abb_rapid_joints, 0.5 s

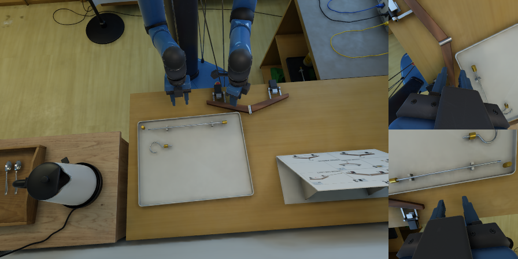R joints 12 -18 140 -4 -110 12, 330 -285 93, 19 -11 -98, -45 -89 1, 43. L joints -42 20 98 -7 -111 66, 452 -89 95, 16 1 -99, 45 -89 7, 31. Torso joints 666. Base. Camera 699 -437 897, -27 16 -95, 54 84 -2
T_ROB_R: MoveAbsJ [12.4,-18.0,140.1,-3.8,-109.8,12.4], vmax, fine, tool0;
T_ROB_R: g_MoveTo 42.8;
T_ROB_L: MoveAbsJ [-42.3,19.7,98.0,-6.8,-111.0,66.4], vmax, fine, tool0;
T_ROB_L: g_MoveTo 30.8;
Set_torso [665.7];
Set_base [0.0,0.0,0.0];

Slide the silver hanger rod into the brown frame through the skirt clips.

T_ROB_R: MoveAbsJ [37.5,-12.8,137.0,-2.6,-109.5,-12.8], vmax, fine, tool0;
T_ROB_L: MoveAbsJ [-49.5,35.4,69.9,-2.1,-104.8,102.4], vmax, fine, tool0;
Set_base [0.1,0.0,0.0];
